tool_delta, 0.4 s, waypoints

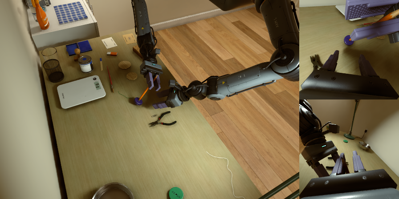R 19 721 710, 14 15 -98, -84 -51 -19, 25. L 37 814 709, -79 57 23, 28 0 96, 62. Base. Camera 1611, 0 75 66, 100 0 0

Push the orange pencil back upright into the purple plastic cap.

R500500500500500500494 L500500500 B500500500
